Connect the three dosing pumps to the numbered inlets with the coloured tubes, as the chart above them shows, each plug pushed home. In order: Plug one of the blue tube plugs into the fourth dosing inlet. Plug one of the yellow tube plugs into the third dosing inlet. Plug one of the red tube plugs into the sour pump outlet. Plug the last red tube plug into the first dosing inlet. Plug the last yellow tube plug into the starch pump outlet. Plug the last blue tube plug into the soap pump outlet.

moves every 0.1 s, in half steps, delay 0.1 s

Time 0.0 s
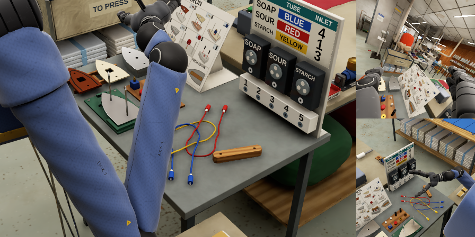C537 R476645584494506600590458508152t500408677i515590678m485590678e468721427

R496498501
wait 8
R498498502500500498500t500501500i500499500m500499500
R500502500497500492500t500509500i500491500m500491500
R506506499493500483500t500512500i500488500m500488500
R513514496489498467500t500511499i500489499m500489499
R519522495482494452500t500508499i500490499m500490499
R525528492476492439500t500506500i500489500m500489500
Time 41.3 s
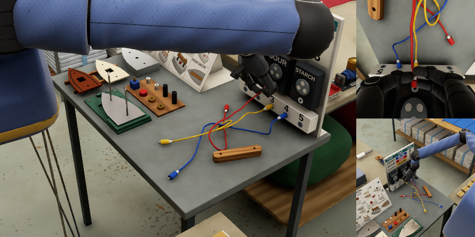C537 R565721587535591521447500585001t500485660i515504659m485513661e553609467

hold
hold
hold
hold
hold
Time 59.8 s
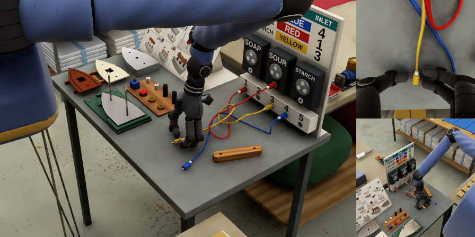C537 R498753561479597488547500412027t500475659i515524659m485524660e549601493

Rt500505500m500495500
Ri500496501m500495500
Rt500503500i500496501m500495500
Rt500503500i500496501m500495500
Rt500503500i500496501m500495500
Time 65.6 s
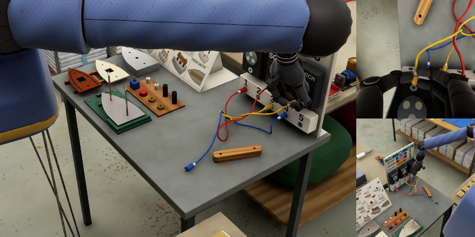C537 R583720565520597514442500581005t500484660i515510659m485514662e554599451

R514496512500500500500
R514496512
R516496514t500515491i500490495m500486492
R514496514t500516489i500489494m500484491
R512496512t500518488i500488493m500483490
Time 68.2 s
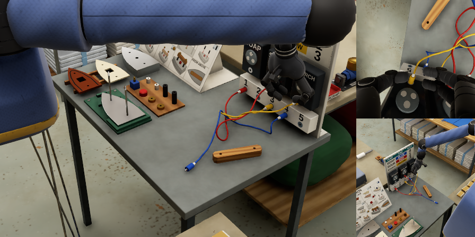C537 R579713562521597515424507565028t500474659i515524660m485525660e555593449

R427494465488426476500
R425502466488424474500e498482466
R424508468486424474500e497486472
R426510470484426476500e498492478
R424518468480426479500e497496482
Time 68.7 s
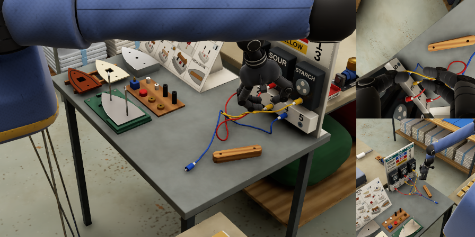C537 R561713554531593521405532501028t500474659i515524660m485525660e554586440

R426514470477424482500e498492490
R426520468475424484500e499494496
R428520471475426484500
R426526470473426486500
R428524471472424488500e502502514
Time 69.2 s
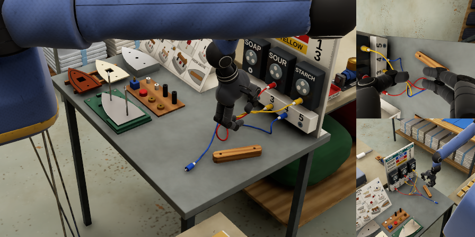C537 R542719545532592523434539435028t500474659i515524660m485525660e554584440

R431526473472424490500e501510508
R433528473471426495500e502534500
R435530472468426503500
R442526477467428509500
R444530481464432518500
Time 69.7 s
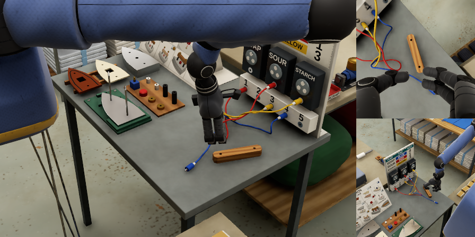C537 R526726538524595518488521403028t500474659i515524660m485525660e554588443

R446530482464434526500
R451532484465434534500e500516551
R455536483467434536500e502544538
R461536486475440534500
R467534487483448529500
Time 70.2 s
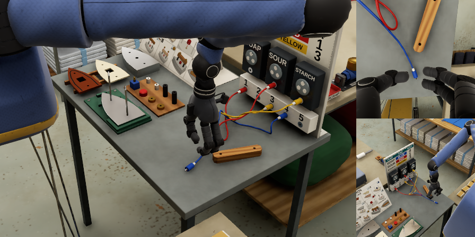C537 R511737532494599492552496415028t500474659i515524660m485525660e555592456

R477526494491462522500
R483516497496476513500
R492506499499488506500
R496500499498496502500
R498498500
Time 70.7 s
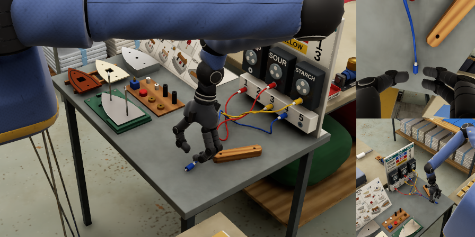C537 R507742530483597483573501431028t500474659i515524660m485525660e554597463

hold
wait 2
R496506501
R496516501500498500500
R496528501
R494536503500498500500
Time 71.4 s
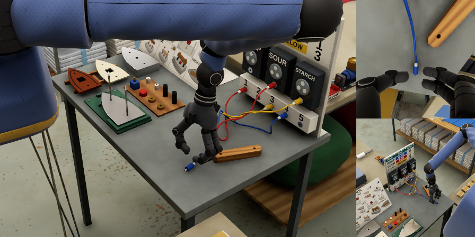C537 R507744530483597482573500432028t500474659i515524660m485525660e554599464

R494538503
R496530503500498498500
R496518501
R496510499e500524486
R498502498502500500500e500528474
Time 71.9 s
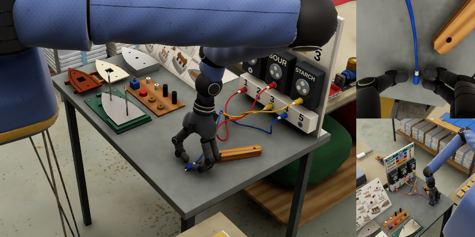C537 R506753531483597482574500433028t500474659i515524660m485525660e553605467

R498502500e499528480
Re499516492
hold
Ri500501502
hold
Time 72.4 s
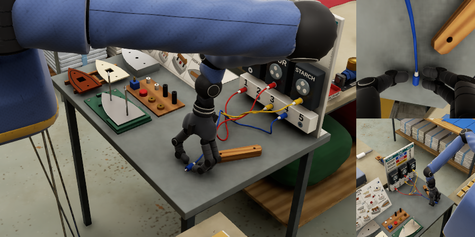C537 R506753531484597482574500433027t500474659i515524659m485525660e553609464

Ri500501503
hold
Rt500504500i500498502m500496500
Rt500505500i500496501m500495500
Ri500496501m500495500
R496500501t500503500i500496501m500495500
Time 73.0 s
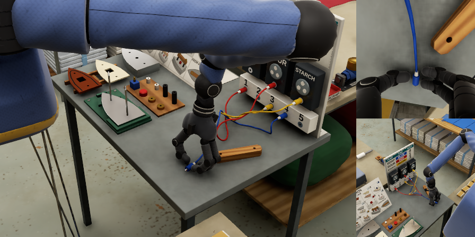C537 R506753531484597482574500433020t500478659i515521659m485521660e553609464

Rt500503500i500496501m500495500
Rt500503500i500496501m500495500
Rt500503500i500496501m500495500
Rt500504500i500497501m500495500
Rt500499500i500496502m500500499
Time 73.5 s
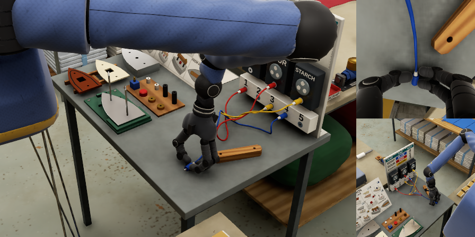C537 R506753531484597482574500433010t500482659i515515659m485514660e553609463

Ri500496501m500500499
Ri500496501
Ri500496501
Rt500504498i500499500m500498499
Rt500510495i500495498m500493497
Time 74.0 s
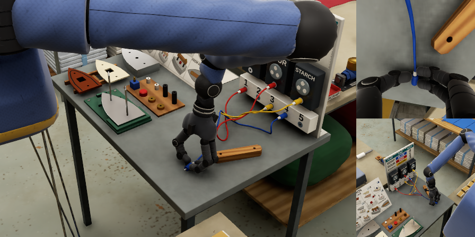C537 R506753531484597482574500433009t500481659i515510659m485514660e553609463

Rt500516492i500491495m500489495
Rt500516491i500489494m500487493
Ri500489494
R498496500t500516490i500489494m500486493
R498490500
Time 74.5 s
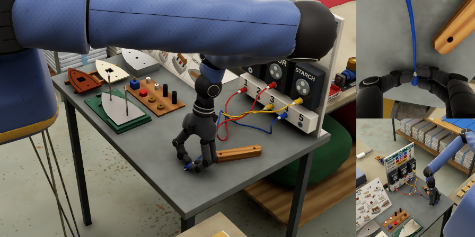C537 R506753531483597482574500433005t500484659i515510659m485514660e553609463

R498480502499506496500t500515491i500490495
R499468506501514492500t500512493i500492496m500489495
R500458512506528485500
R503452516511538480500
R506450523518548473500t500514492i500490495m500487494
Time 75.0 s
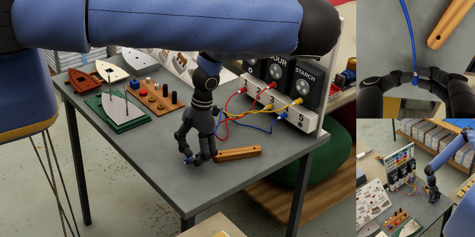C537 R507746532489599487563497423005t500484659i515510659m485514661e554606461

R509450531523556470500t500515491i500489494m500486493
R510454537530558471500t500517489i500487493m500485491
R513458540534558472500
R515464544535560478500e499506472
R516466548536562484500e499510480
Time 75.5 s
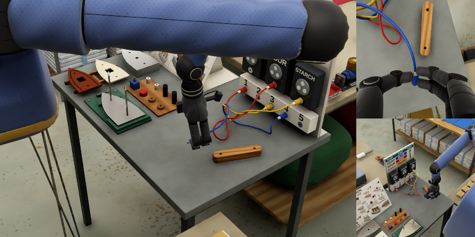C537 R511735542513599511517509402005t500484659i515509659m485514661e554603452

R519466554533562492500e498510488
R522466557530564499500
R525468563527566506500
R527468564524566512500
R527470564523568516500
